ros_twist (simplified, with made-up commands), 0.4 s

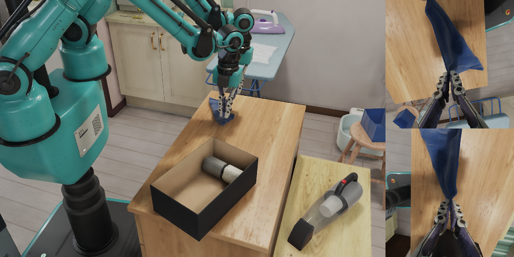R 539 131 91, -5 1 -100, 98 -21 -5, 3. L 559 301 90, -5 0 -100, -99 14 5, 3. Camera 670 -848 715, -20 80 -57, 98 22 -4

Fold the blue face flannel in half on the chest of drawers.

right_twist: {linear: {x: 0.065, y: 0.024, z: 0.153}, angular: {x: 0.00, y: -0.09, z: 0.36}}
right_gripper: {position: 0.000}
left_twist: {linear: {x: 0.052, y: 0.023, z: 0.152}, angular: {x: 0.02, y: -0.08, z: 0.26}}
left_gripper: {position: 0.000}
